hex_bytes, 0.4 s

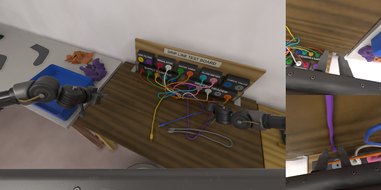R 469 696 418, 31 66 69, -91 1 40, 28. L -222 550 396, 32 75 58, -88 0 48, 28. Base. Head 0 54. Camera 724, 0 81 58, 100 0 0

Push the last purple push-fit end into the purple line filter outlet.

7AF7FF87282B800826BF3800800800800800800BF3800800800800800
